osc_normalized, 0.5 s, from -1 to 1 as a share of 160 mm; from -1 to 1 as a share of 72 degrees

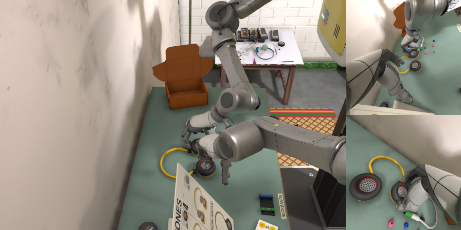R 514 103 29, 1 0 -100, 99 -17 1, 57, tips 12 12 134, 27 86 135, 7 86 135, -11 46 60. L 472 299 154, 0 0 -100, -50 86 0, 99, tips 9 7 134, 26 -108 135, 7 -109 135, -11 -43 71. Camera 528 898 887, 7 -74 -67, -100 -3 -6

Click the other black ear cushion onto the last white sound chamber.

[0.000, 0.000, -0.045, 0.004, 0.002, -0.001, 0.17, 0.000, 0.000, 0.000, 0.000, 0.000, 0.000, 0.000, 0.000, 0.000, 0.000, 0.000, 0.000, -0.002, -0.002, 0.001, 0.000, 0.000, 0.000, -0.91, 0.000, 0.000, 0.000, 0.000, 0.000, 0.000, 0.000, 0.000, 0.000, 0.000, 0.000, 0.000]
